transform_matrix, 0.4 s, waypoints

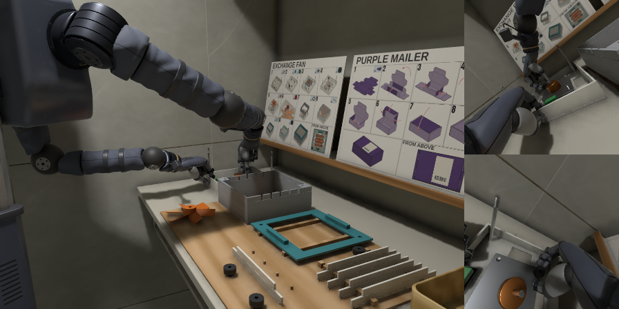R 658 -206 841, -6 -7 -100, 70 70 -9, 27, tips 15 26 125, 24 68 126, 6 68 125, -10 40 63, -22 39 59. L 522 -137 823, 47 -19 -86, -81 29 -50, 0, tips 13 -51 119, 16 -61 124, 7 -45 63, -10 -43 56, -22 -42 51. Base. Camera -427 -875 1189, 81 54 -22, 55 -83 -3
right matrix: -0.706 0.705 -0.064 0.658 0.708 0.703 -0.068 -0.206 -0.003 -0.094 -0.996 0.841; gripper: 0.027; thumb: 0.015 0.026 0.125; index: 0.024 0.068 0.126; middle: 0.006 0.068 0.125; ring: -0.010 0.040 0.063; little: -0.022 0.039 0.059
left matrix: -0.345 -0.815 0.466 0.522 -0.939 0.289 -0.188 -0.137 0.018 -0.502 -0.864 0.823; gripper: 0.000; thumb: 0.013 -0.051 0.119; index: 0.016 -0.061 0.124; middle: 0.007 -0.045 0.063; ring: -0.010 -0.043 0.056; little: -0.022 -0.042 0.051
base: 0.000 0.000 0.000

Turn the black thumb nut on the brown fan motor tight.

right matrix: -0.931 0.363 -0.030 0.661 0.364 0.927 -0.085 -0.206 -0.003 -0.090 -0.996 0.840; gripper: 0.016; thumb: 0.015 0.031 0.124; index: 0.024 0.060 0.126; middle: 0.006 0.062 0.125; ring: -0.010 0.040 0.065; little: -0.021 0.039 0.059
left matrix: -0.343 -0.822 0.454 0.524 -0.939 0.292 -0.181 -0.137 0.017 -0.489 -0.872 0.813; thumb: 0.026 -0.080 0.099; index: 0.031 -0.008 0.083; ring: -0.010 -0.043 0.055
